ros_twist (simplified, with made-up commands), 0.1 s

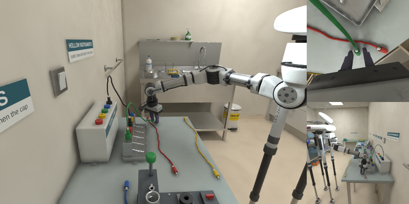R 720 -410 843, -15 -16 -98, 72 -69 0, 29. Base. Camera 805 550 1325, -7 -94 -35, -100 7 1

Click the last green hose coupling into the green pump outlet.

twist: {linear: {x: 0.000, y: 0.000, z: 0.000}, angular: {x: 0.00, y: 0.00, z: 0.00}}
gripper: {position: 0.002}
cmd_vel: {linear: {x: 0.000, y: 0.000}, angular: {z: 0.00}}
